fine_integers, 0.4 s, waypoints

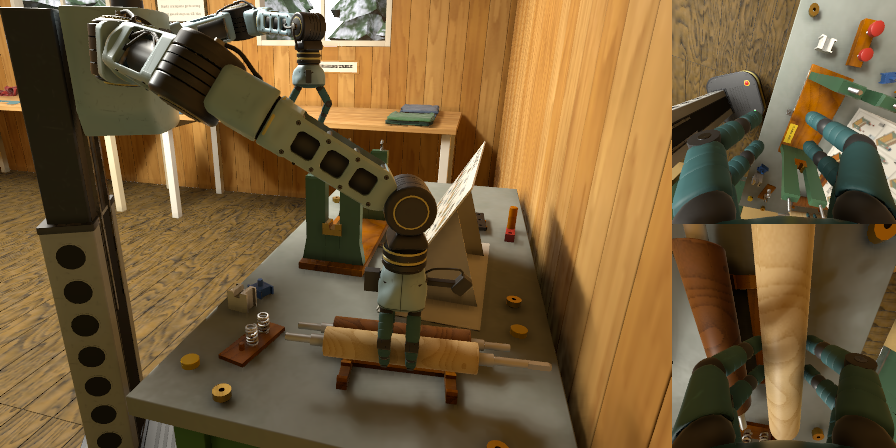R 453 -566 69, 0 0 -100, -41 -91 0, 37, tips 19 -27 130, 19 27 131, -19 27 131, -19 -27 131. L 446 121 301, 0 0 -100, 98 -19 0, 44, tips 19 30 131, 19 -31 131, -19 -31 131, -19 30 131. Base. Camera 231 -1106 481, 21 91 -36, 97 -23 1
45285,-56639,6895,-30718,6538,-30,3748,1860,-2657,13038,1857,2711,13068,-1857,2703,13077,-1857,-2676,13063,44571,12150,30079,24270,19933,-24,4438,1857,3000,13138,1857,-3058,13088,-1857,-3061,13140,-1857,3015,13122,0,0,0

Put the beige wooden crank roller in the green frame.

45918,-52144,21284,-29472,10676,48,2300,1858,-912,12457,1857,8,12070,-1857,6,12076,-1857,-78,12164,44487,12199,30101,24263,19928,-4,4460,1857,2995,13141,1857,-3028,13083,-1857,-3028,13135,-1857,3054,13067,-14,7,3
